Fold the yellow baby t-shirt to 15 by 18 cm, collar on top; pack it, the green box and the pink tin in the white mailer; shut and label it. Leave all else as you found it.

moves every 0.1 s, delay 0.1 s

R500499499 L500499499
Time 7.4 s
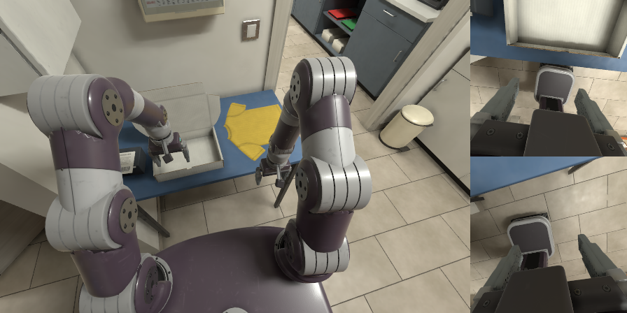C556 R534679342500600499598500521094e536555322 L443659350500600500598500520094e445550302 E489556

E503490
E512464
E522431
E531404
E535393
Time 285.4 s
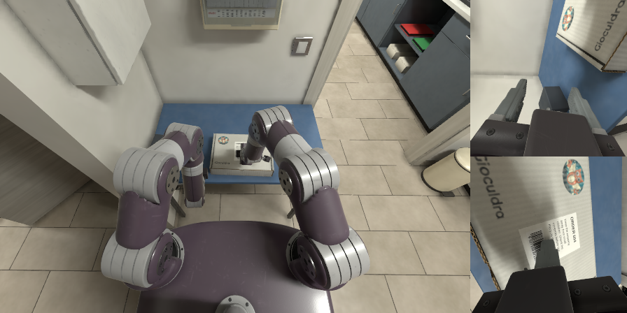C558 R507712384487583554503446584000e522598332 L457693366489534593504594466070e466606325 E500558

R501501499
hold
hold
R500502499
R500499499
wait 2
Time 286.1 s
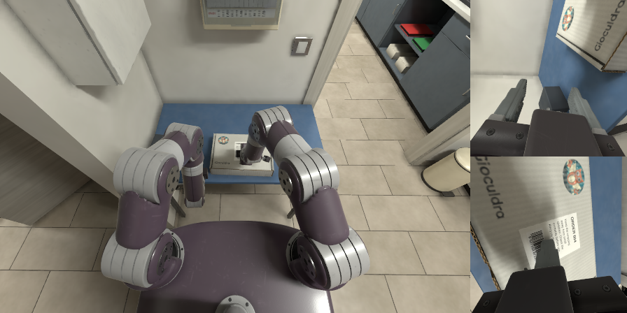C558 R507712384487583554503446584000e522598332 L457693366489534593504594466070e466606325 E500558

hold
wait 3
R501498498
R501497497500499501500
R501497496
R500497495
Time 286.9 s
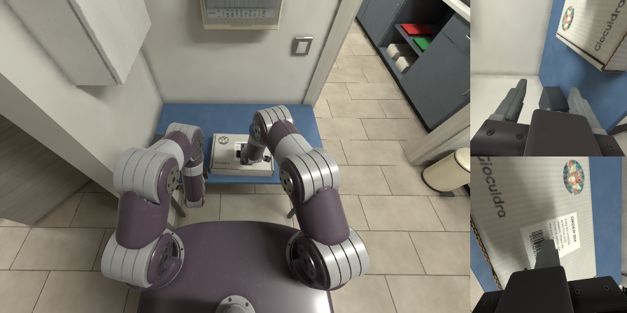C558 R508711383486583554503446584000e523597332 L457693366489534593504594466070e466606325 E500558

R500498494
R500499494
R500499494
R499500494
R500501494
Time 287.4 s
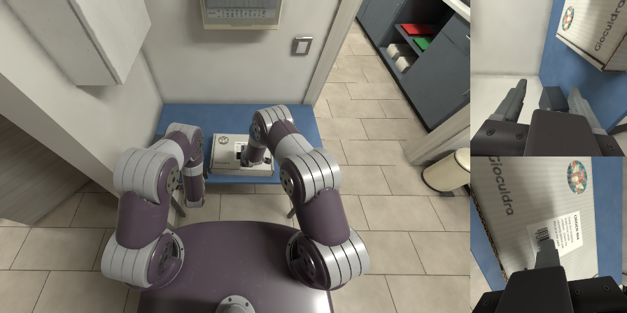C558 R508711381486583554503446584000e523596331 L457693366489534593504594466070e466606325 E500558

R500501495
R500501497
R500501498
hold
R500500499
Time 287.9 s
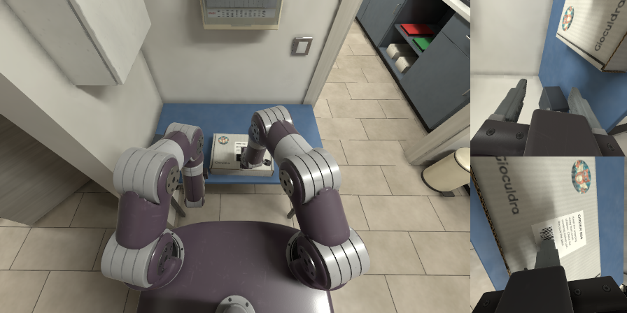C558 R507712379486583554503446584000e522597331 L457693366489534593504594466070e466606325 E500558

R500501499
hold
R500499499
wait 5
R501491498
R502481495501500500510
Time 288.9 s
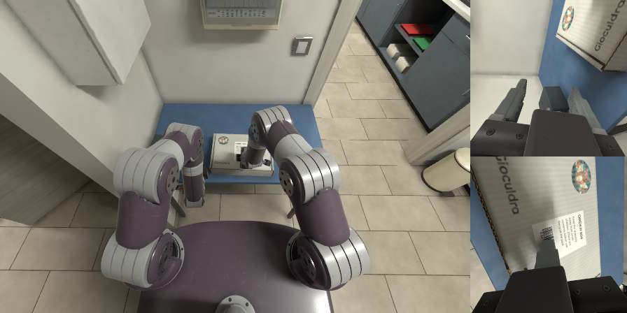C558 R508711379486583554503446584000e522595331 L457693366489534593504594466070e466606325 E500558

R506474492
R511471489500500500519
R520473487
R528476486500500500514
R534478485
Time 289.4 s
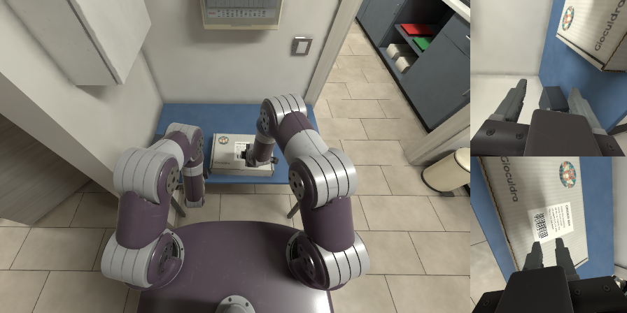C558 R516697373485582555503445584038e529581328 L457693366489534593504594466070e466606325 E500558

R537481484500500500510
R538484485500502500500
R537485486500503500507
R536486488500504500500
R537487489500506500507
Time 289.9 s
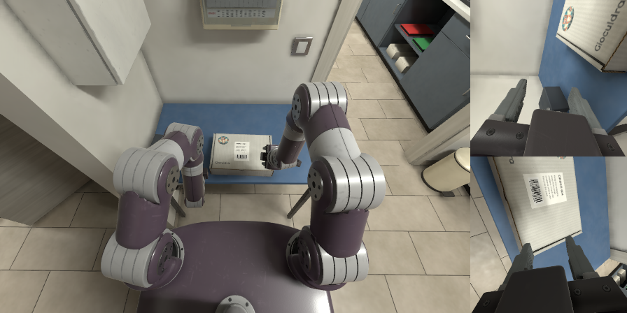C558 R536688366487582555506445583055e544572324 L457693366489534593504594466070e466606325 E500558

R538489488500507499500
R538490488500507499505
R535492490500506500500
R532494492500505500503
R525496494500504499500
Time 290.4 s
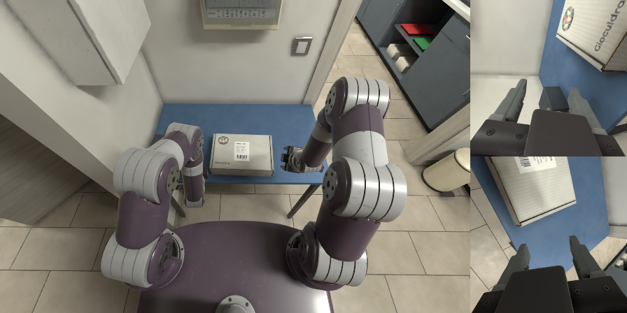C558 R555683361493582556516445582070e558567320 L457693366489534593504594466070e466606325 E500558

R518497496500503499500
R509498497
R503499498500501500500
hold
hold
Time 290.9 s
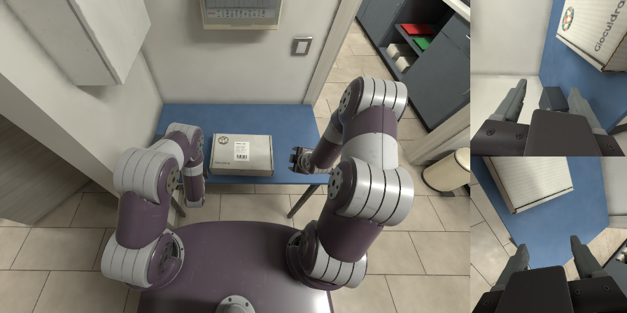C558 R560683360495582556518445582070e561566319 L457693366489534593504594466070e466606325 E500558

hold
hold
R499499500
R498499500
hold
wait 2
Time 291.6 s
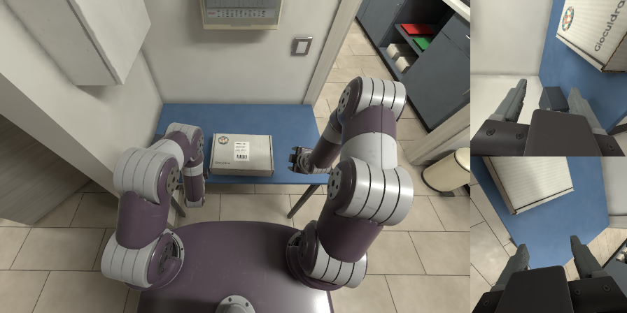C558 R560683360495582556518445582070e561566319 L457693366489534593504594466070e466606325 E500558

hold
hold
hold
hold
hold
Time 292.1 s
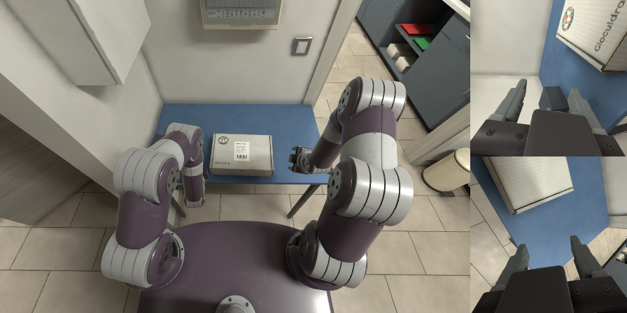C558 R560683360495582556518445582070e561566319 L457693366489534593504594466070e466606325 E500558

hold
hold
hold
hold
hold
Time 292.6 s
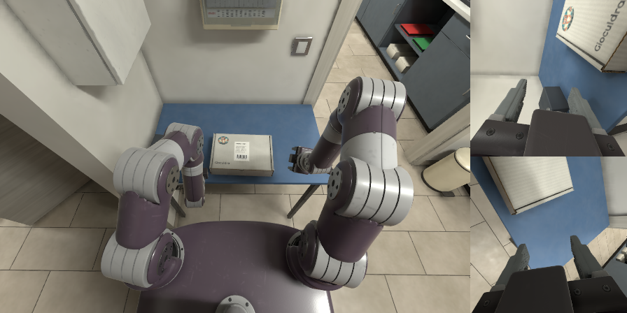C558 R560683360495582556518445582070e561566319 L457693366489534593504594466070e466606325 E500558

done
